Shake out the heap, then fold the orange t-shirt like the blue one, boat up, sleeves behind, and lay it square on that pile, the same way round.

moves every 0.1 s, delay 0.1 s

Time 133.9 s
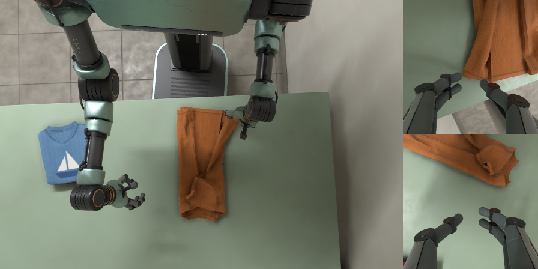C586 R445772219537593498541481411028t500477646i512522647m488522647e427725300 L534790283483599499406484529032t500525645i512476647m488476647e551730363

L498518499
L498517499
L498514500
L498507500
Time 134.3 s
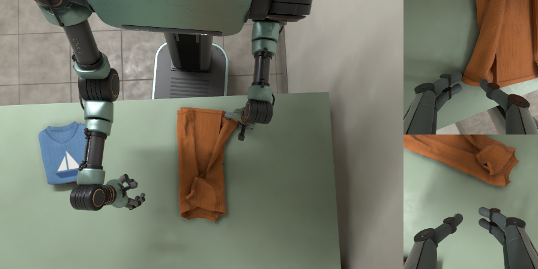C586 R445772220537593498541481411028t500477646i512522647m488522647e427725300 L533796282483599499406484529032t500525645i512476647m488476647e549730362

hold
L500501501t500498499i500502499m500501500
L500501501t500492498i500506498m500505499
Lt500486496i500511497m500509498
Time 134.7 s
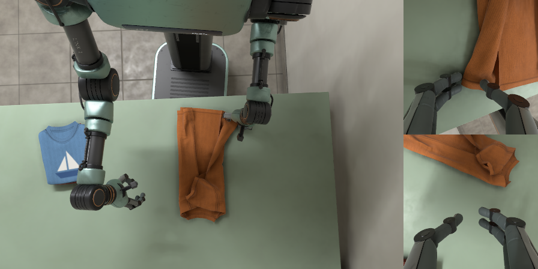C586 R445772220537593498541481411028t500477646i512522647m488522647e427725300 L533799282483599499406484529031t500525645i512476647m488477646e548731361

Lt500484494i500513496m500512497
Lt500505502i500497502m500497502
L500499501
Lt500509504i500494503m500495502
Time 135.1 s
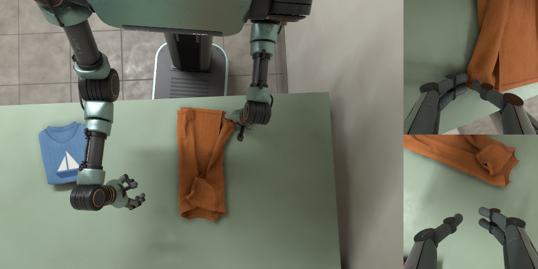C586 R445772219537593498541481411028t500477646i512522647m488522647e427725300 L532799282483599499406484529009t500512641i512486644m488485644e548731361

Lm500497501
Lt500499500i500502500m500500501
Lt500492498i500506498m500504499
Lt500486495i500511496m500509497
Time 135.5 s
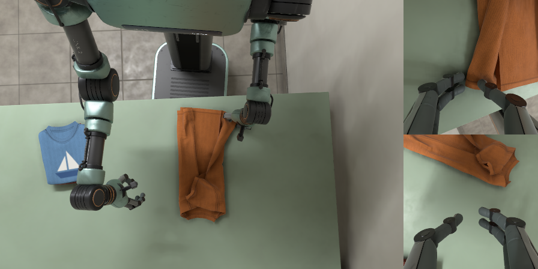C586 R445772220537593498541481411028t500477646i512522647m488522647e427725300 L532799282483599499406484529021t500520645i512481647m488483646e548731361

Lt500486495i500511496m500510497
Lt500484492i500514495m500514495
L500500501t500491496i500509497m500509497
Li500506499m500506499
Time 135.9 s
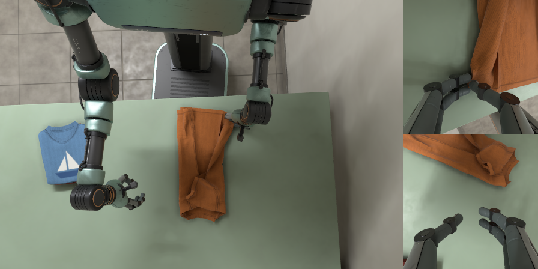C586 R445772220537593498541481411028t500477646i512522647m488522647e427725300 L532799282483599499406484529000t500505640i512493642m488493642e548731361

Lt500496500i500504500m500504500
Lt500494498i500506498m500506498
Lt500491496i500508497m500508497
Lt500489495i500510496m500510496
Lt500487494i500511496m500511496
Lt500486493i500512495m500511495
L499500501t500485492i500513494m500513494
Lt500485492i500514494
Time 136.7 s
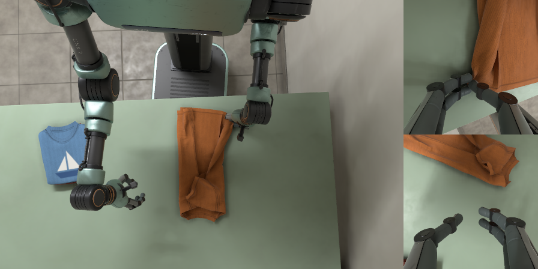C586 R445772220537593498541481411028t500477646i512522647m488522647e427725300 L532800282483599499406484529000t500505641i512495644m488495644e548731361

hold
Lt500485492m500513494
Lt500484491i500514493
Lm500514493
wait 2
L500494502500500501500
L499488504500500502500
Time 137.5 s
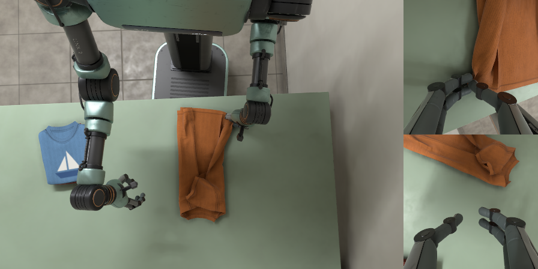C586 R445772220537593498541481411028t500477646i512522647m488522647e427725300 L532800282483599499406484529000t500504642i512495645m488495644e548731361

L499486505500500503500
L499487506
L498488506500500502500
L497488506500500503500
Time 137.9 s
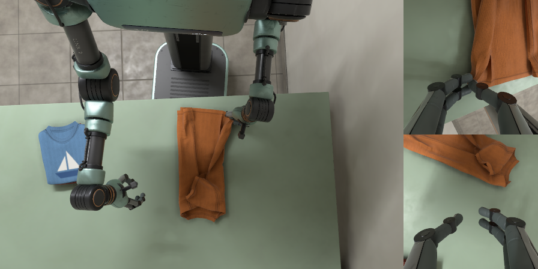C586 R445772220537593498541481411028t500477646i512522647m488522647e427725300 L532794284480598499406481529000t500504642i512495645m488495644e551730363

L497489507500500504500
L495489507500499505500
L492489507500499505500
L490489507500499505500
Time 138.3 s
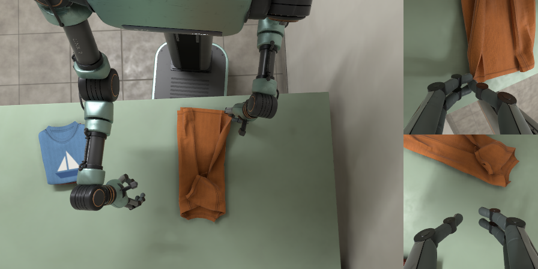C586 R445772220537593498541481411028t500477646i512522647m488522647e427725300 L530790286474597499407475529000t500504642i512495645m488495644e554728366

L487490507500499506500t500484491
L486492506500499506500
L486494505500499505500
L485496505500499506500i500515493
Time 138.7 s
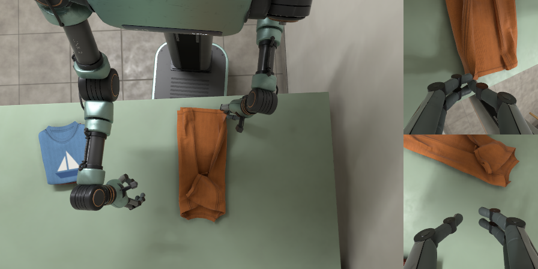C586 R445772220537593498541481411028t500477646i512522647m488522647e427725300 L524786288466594498409468527000t500504642i512495645m488495644e553727368

L485499505501498506500
L485501504501498506500m500514493
L483502503501498506500
L483504503501498506500t500484491
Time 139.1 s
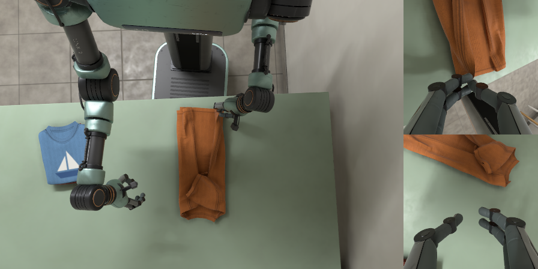C586 R445772220537593498541481411028t500477646i512522647m488522647e427725300 L517786290458591498412460525000t500504642i512495645m488495644e549727370

L484506503501498507500
L485507503500498507500
L487507502500498505500i500515492m500515493
L488508502500499504500
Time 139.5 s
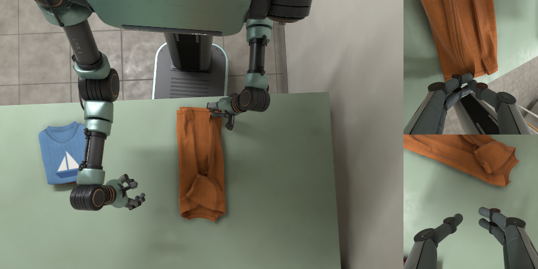C586 R445772220537593498541481411028t500477646i512522647m488522647e427725300 L511788290451587498415452522000t500504642i512495645m488495644e545727371

L490510501500500504500
L490511501499500504500t500483490
L492513500499500504500
L493513501500500504500
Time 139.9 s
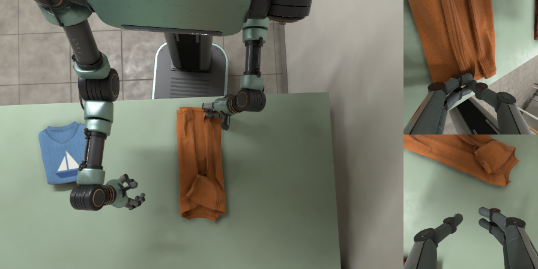C586 R445772220537593498541481411028t500477646i512522647m488522647e427725300 L506793290446584497418448522000t500504642i512495645m488496645e542727370

L496508501
L499502501i500516492
hold
hold
hold
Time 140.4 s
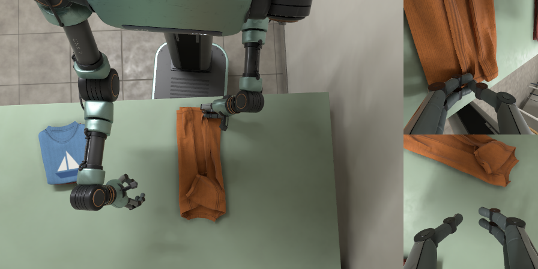C586 R445772220537593498541481411028t500477646i512522647m488522647e427725300 L504796290443582497420445521000t500503642i512495645m488496645e541727369

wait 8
L504501500500500499500
L508502498500500498500
L509502498500500498500
L507501499500500498500i500515492
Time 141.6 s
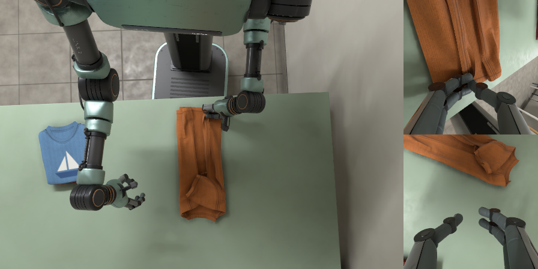C586 R445772220537593498541481411028t500477646i512522647m488522647e427725300 L507797290444583497418446521000t500504642i512495645m488496645e543728369

Lt500489494i500511495m500510495
Lt500501500i500500499m500499499
Lt500509503i500493501m500492501
Lt500511504i500492502m500491502
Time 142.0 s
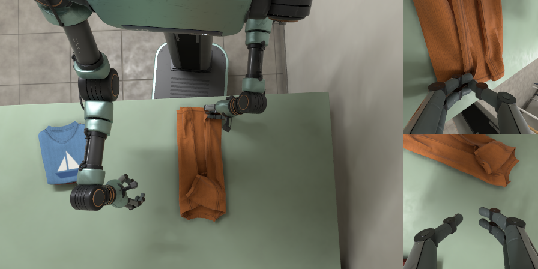C586 R445772220537593498541481411028t500477646i512522647m488522647e427725300 L508797290446584497418447521000t500505642i512494645m488494645e544728368

Lt500510503i500492501m500492502
Lt500507501i500494501m500494501
L501499501t500503500
Lm500496500
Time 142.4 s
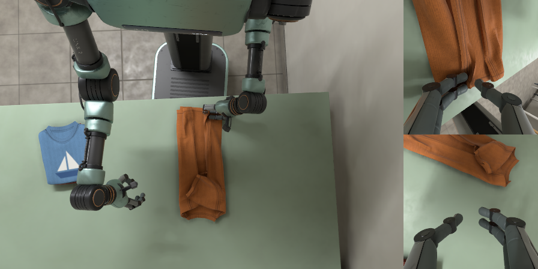C586 R445772220537593498541481411028t500477646i512522647m488522647e427725300 L508797290446584497418447521013t500516646i512486647m488487646e544728368

Lm500496501
Lt500503500i500497500m500494501
L500499501m500493501
Lt500502500
Lm500494501
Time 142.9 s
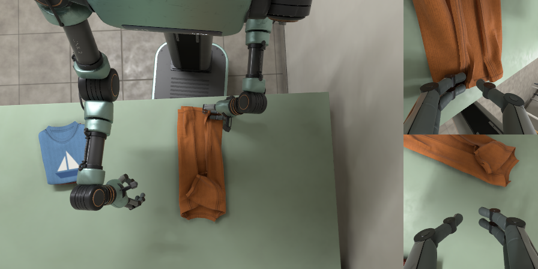C586 R445772220537593498541481411028t500477646i512522647m488522647e427725300 L508797290446584497418447521019t500519646i512483647m488483646e544728368

L501499501t500502500i500498500m500493501
L501494501498503500500
L502488502496506500500t500503500i500497500m500492501
L504481503495506500500
L505477504496506500500t500503500i500496500m500498500
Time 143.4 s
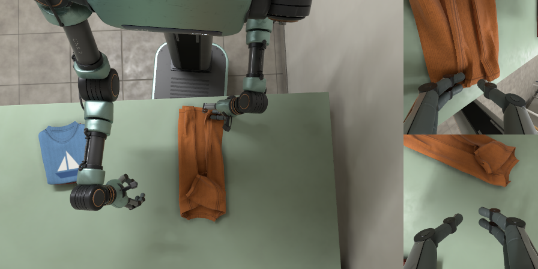C586 R445772220537593498541481411028t500477646i512522647m488522647e427725300 L508794290446584497419448526025t500521646i512481647m488477647e545727369

L505477504496507500500m500502500
L505480504495508500500t500502500m500502500
L506486504494510499500
L507490504492513499500t500501500i500499500
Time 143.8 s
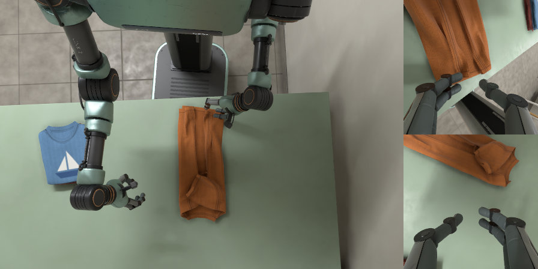C586 R445772220537593498541481411028t500477646i512522647m488522647e427725300 L511785291446584497422451538030t500524646i512477647m488476647e549726372

L508491504491515499500
L509492504491515499500t500501500i500499500m500499500
L510493505491515498500
L510494505491515498500t500501500i500499500
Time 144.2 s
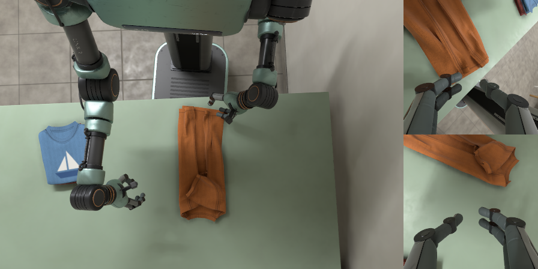C586 R445772220537593498541481411028t500477646i512522647m488522647e427725300 L514782293447585498431458559031t500525646i512476647m488476647e555725373

L511494505490515499500
L512495505491515499500t500501500i500499500m500499500
L513495506491515499500
L513496506491515499500t500501500i500499500
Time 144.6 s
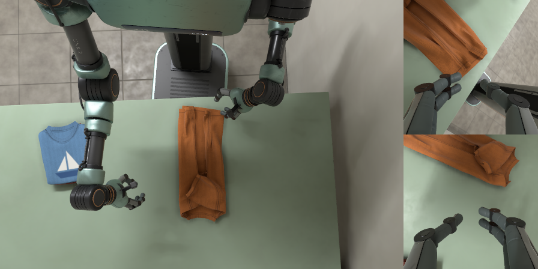C586 R445772220537593498541481411028t500477646i512522647m488522647e427725300 L519779295449586498445469578033t500526646i512475647m488475647e564722374

L514497506491515498500
L514498506491513498500
L509499504494509499500
hold
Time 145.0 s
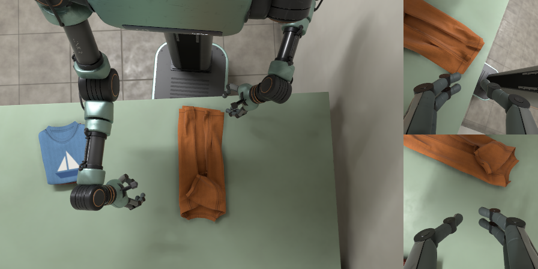C586 R445772220537593498541481411028t500477646i512522647m488522647e427725300 L525778297450587497463482591035t500527646i512475647m488475647e576716374

hold
hold
hold
hold
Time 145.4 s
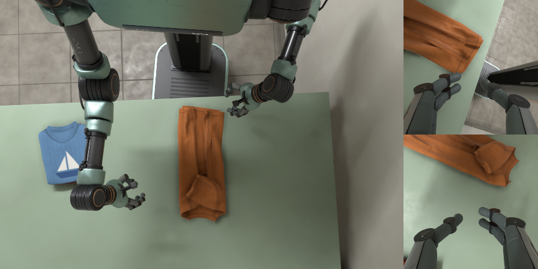C586 R445772220537593498541481411028t500477646i512522647m488522647e427725300 L526778297450587498466483592035t500527646i512474647m488475647e577716374

hold
hold
B501504504
B503515515
L501500501 B506528527
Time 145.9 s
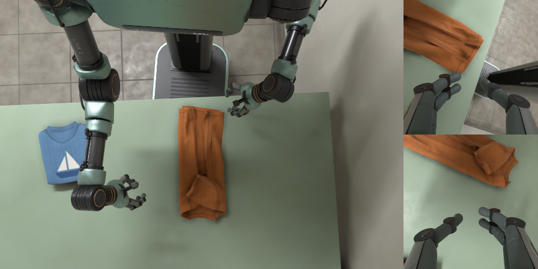C586 R447772219538593498541481411028t500477646i512522647m488522647e428725300 L527778297451587497465483592035t500527646i512474647m488475647e578716374

B507533531
B506526525
B503512511
hold
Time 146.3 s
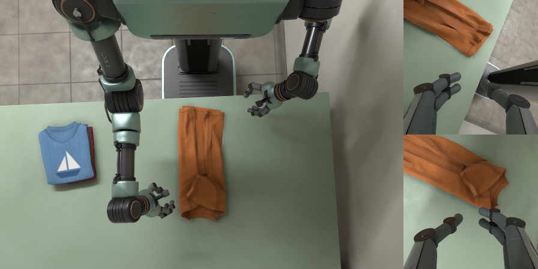C586 R472772213536593501548482414028t500477646i512522647m488522647e444725292 L545779297450586494458482589035t500527646i512474647m488475647e588715378

hold
hold
L501500500
hold
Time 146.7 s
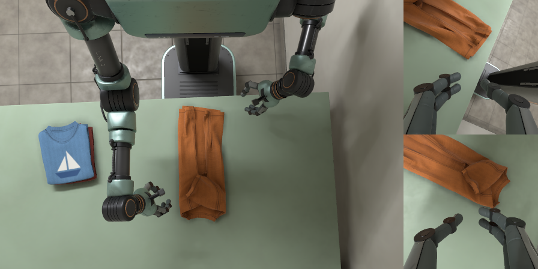C586 R467772214538593501548481414028t500477646i512522647m488522647e443725293 L541778298451587493458483589035t500527646i512474647m488475647e587716379

hold
hold
hold
hold
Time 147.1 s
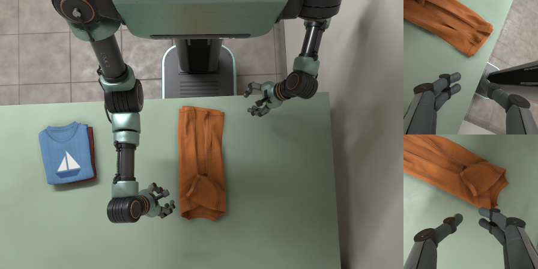C586 R470772213537593501548482414028t500477646i512522647m488522647e444725292 L543779297450587493458483589035t500527646i512474647m488475647e588716378

hold
hold
R501498500e500504499 L501499500e505503499
Re501509498 Le509506498
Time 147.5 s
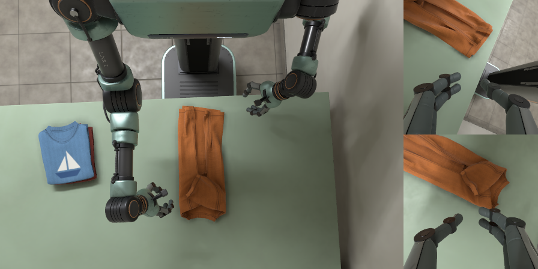C586 R469772213537593501548481414028t500477646i512522647m488522647e444725292 L542778297451587493458483589035t500527646i512474647m488475647e587716378

Re501513498 Le513509498
Re501515497 Le515509497
Re501516497 Le518510495
Re501517496 Le520510494
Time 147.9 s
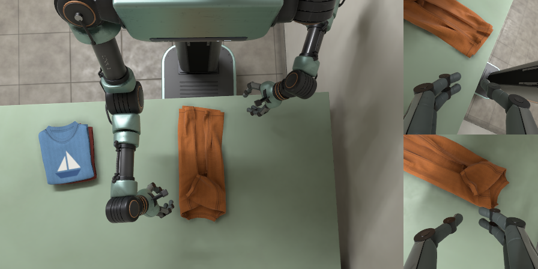C586 R469772213537593501548481414028t500477646i512522647m488522647e444730292 L543778297451587493458483589035t500527646i512474647m488475647e592719378

Re501517496 Le522509493
Re501516496 Le522508492
Re501514496 Le520506491
R499499501e500511496 Le517504492
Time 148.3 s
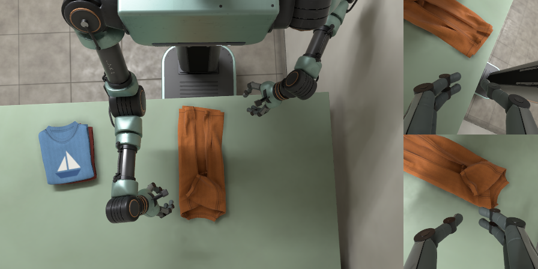C586 R469772213537593500548481414028t500477646i512522647m488522647e445737290 L543778297451587493458483589035t500527646i512474647m488475647e601723375

R499500501e500507497 L499500501e512502494
Re500504498 Le507501497
hold
hold
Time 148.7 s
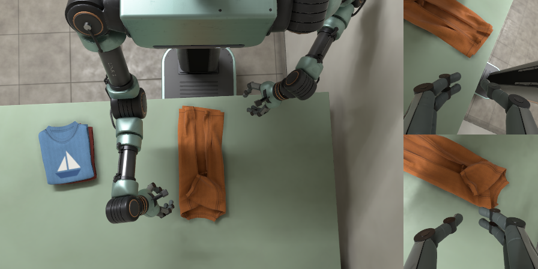C586 R469772213537593501548481414028t500477646i512522647m488522647e445741289 L543779297451587493458483589035t500527646i512474647m488475647e606724373

hold
R500501517500502498500 L495500501497503501500
R500501533500505495500t500499500 L491500500494506502500
R500502540500506494500 L489500501492507502500
R500502540500506494500i500501500m500501500 L489500501492507502500
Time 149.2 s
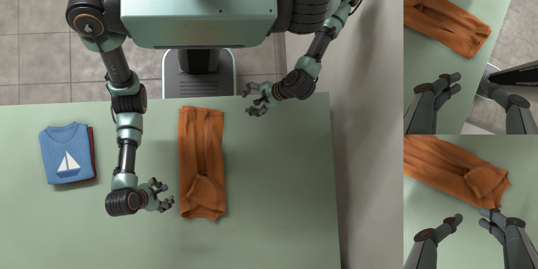C586 R469773219540592499544480413028t500477646i512522647m488522647e444745295 L541779297449586492462486591035t500527646i512474647m488475647e603726374

R501503537500505494500 L490501499493507502500
R502504535500505494500t500499500 L491502498493507502500
R502505535500505494500 L490502497492507502500
R502504535501505494500 L490502499492507502500
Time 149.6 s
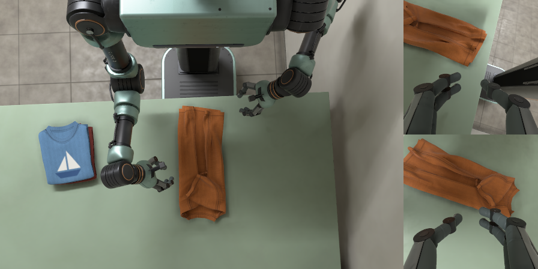C586 R470774236548588495535476409030t500476646i512523647m488523647e441751312 L536779296446583488472496596035t500527646i512474647m488475647e594729378

R503504535501506494500 L490502500493507502500
R503505534500506494500i500501500m500501500 L490502499493507502500t500499500i500501500
R504505533500505494500 L490502498493507502500
R504506532500505494500 L490502498492506502500
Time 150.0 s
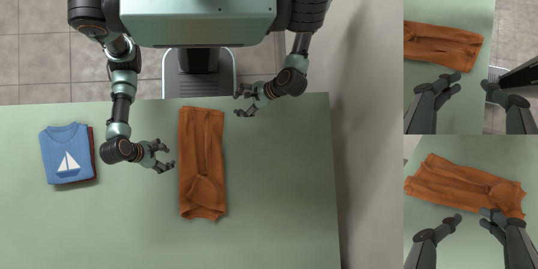C586 R471776248554584492526474407031t500475646i512523647m488523647e437754330 L533780296442580485481504598035t500527646i512474647m488475647e585732381

R504506530501505495500 L490503498493505502500
R504506530501504496500t500499500 L490504498494505501500
R506506531501504496500 L490504498494504501500
R506507529501504495500 L491504498494504501500
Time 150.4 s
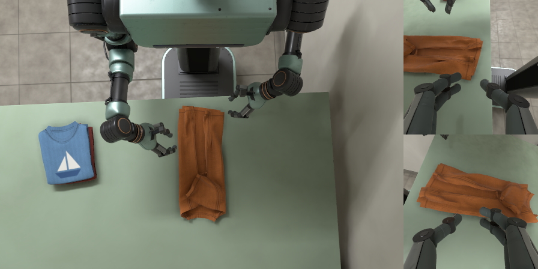C586 R473778263560579488516473405032t500475646i512524647m488524647e435753347 L528782294438577482491516598034t500526646i512475647m488475647e576735383

R506509529502504495500 L491505497494504501500
R506509529502504496500i500501500m500501500 L491505496494504501500
R507509528501504496500 L491506496494504501500
R507510527501504496500 L491507496493504500500
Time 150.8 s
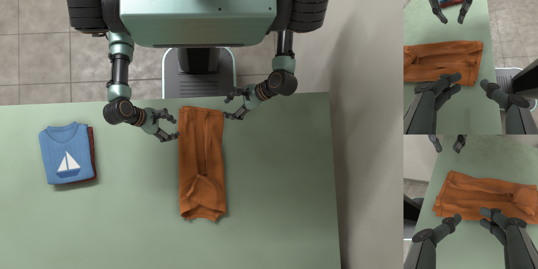C586 R475782276564576486509475404033t500475646i512524647m488524647e435748362 L524784293436574479496524597034t500526646i512475647m488475647e567736384

R507510526501504496500 L491507496493503500500
R508510525501504496500t500499500 L491507496494503501500
R508511525502505495500 L491507496494504501500
R508511523502504496500 L492507496494504501500
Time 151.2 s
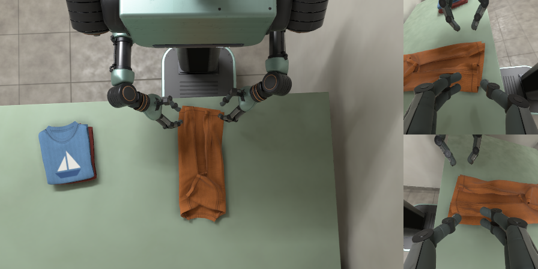C586 R478786287567572483501476403033t500474646i512525647m488525647e438741376 L520787291434571475501534594034t500526646i512475647m488475647e558737384

R505507515501502498500 L495505497
R502502505500501499500
hold
hold
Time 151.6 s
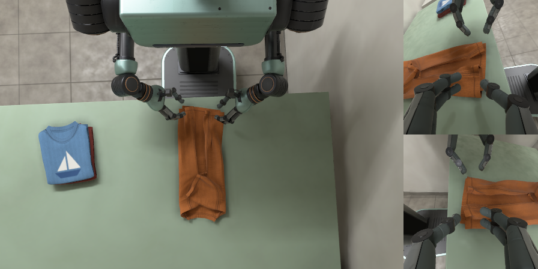C586 R481789293569570481496477403034t500474646i512525647m488525647e441736383 L518789290433569474504539592034t500526646i512475647m488475647e555737383

hold
hold
hold
R501500499 L501500499
hold
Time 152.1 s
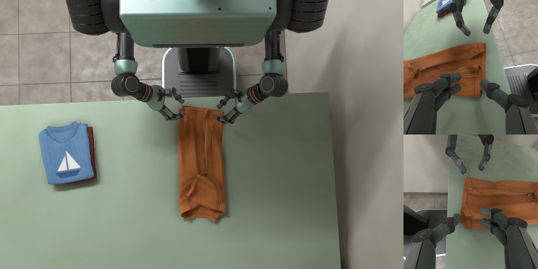C586 R481789293569570481496477403034t500474646i512525647m488525647e440736383 L518789290433569474504539592034t500526646i512475647m488475647e555737383

hold
hold
R501505500 L499505500
R502511500 L498511500
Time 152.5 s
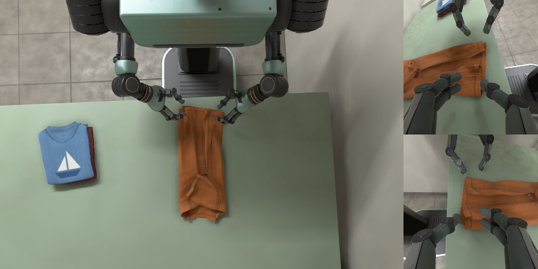C586 R481789293569570481496477403034t500474646i512525647m488525647e441736382 L518789289433569474504539592034t500526646i512475647m488475647e555738383

R504516499 L498516499
R504517499 L498517498
R504516499 L498516498
R503514500 L497513499
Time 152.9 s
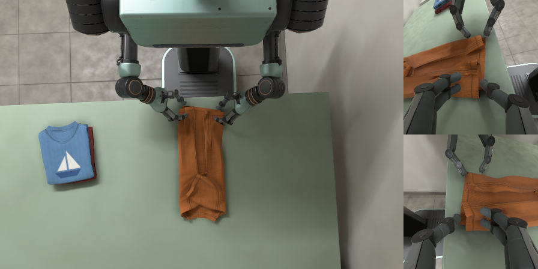C586 R482796293569570481496477403034t500474646i512525647m488525647e443737381 L517796289433569474504539592034t500526646i512475647m488475647e554738382

L498508500
R500502500
Rt500503499i500497499m500497499 Lt500499500i500502499m500503499
Rt500507498i500494498m500493498 Lt500496500i500505499m500506499
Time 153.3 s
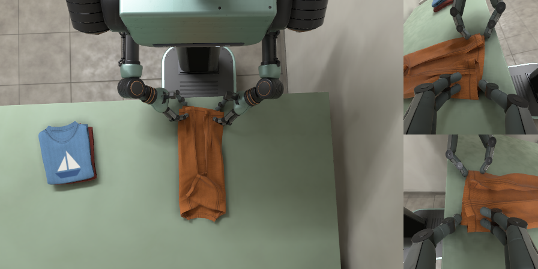C586 R483799293569569481496477403033t500475645i512525647m488525647e444737380 L516798289433569474504538592030t500523645i512475647m488475647e553739381

Rt500511497i500491497m500490497 Lt500494498i500507498m500508498
Ri500492498 Lt500503501i500500501m500500501
Rt500503500i500496500m500495500 Lt500507502i500498501m500498501
Rt500497502i500501502m500500501 Lt500508503
